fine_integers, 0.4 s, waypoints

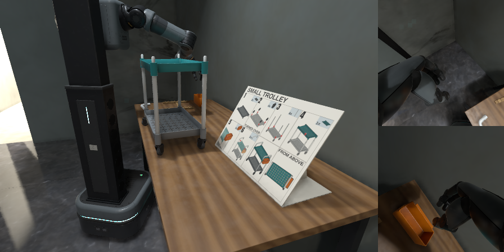R 542 -491 200, -20 -16 -97, 64 -77 -1, 28, tips 17 25 124, 26 69 125, 6 69 124, -13 40 67. L 547 89 480, -16 -36 -92, -88 -37 30, 28, tips 17 -25 124, 26 -69 125, 6 -69 124, -13 -41 66. Base. Camera -1095 -708 413, 92 17 -35, 18 -98 0
54231,-49099,20018,28557,10417,-3785,2798,1693,2459,12369,2553,6910,12463,560,6904,12444,-1310,4018,6650,54702,8929,47966,23098,-14627,793,2768,1676,-2472,12373,2554,-6913,12459,560,-6866,12439,-1314,-4056,6646,0,0,0

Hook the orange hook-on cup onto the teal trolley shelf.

50337,-47990,13200,29614,6179,-5376,2817,1643,2486,12370,2562,6903,12465,560,6874,12438,-1312,4018,6660,54658,8916,47956,23097,-14630,796,2759,1688,-2468,12370,2535,-6845,12460,560,-6867,12432,-1336,-4071,6593,-9,-1,-4
